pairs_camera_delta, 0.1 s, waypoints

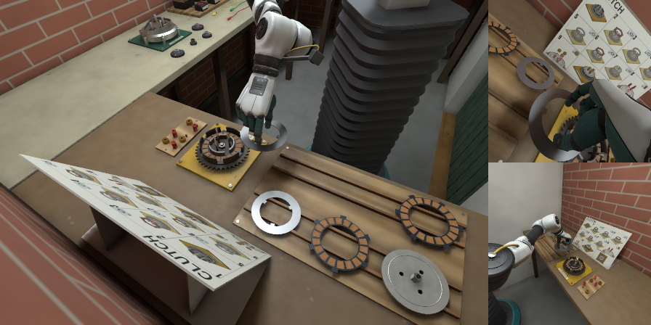R 44 -76 629, 6 65 76, -45 70 -56, 28, tips 17 13 125, 22 77 125, 6 35 76, -9 33 67, -20 32 66. Base. Camera 558, -6 -64 -76

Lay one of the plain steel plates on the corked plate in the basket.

position x=-40 y=-10 z=+11 rotation rx=+0.8 ry=+9.0 rz=+10.6 grip=+32 thumb thumb_x=-1 thumb_y=-22 thumb_z=-3 index index_x=+1 index_y=+21 index_z=-1 ring ring_x=+0 ring_y=+0 ring_z=+1 little little_x=+1 little_y=+0 little_z=-1 | base forward=+0 left=+1 turn_left=+0.0
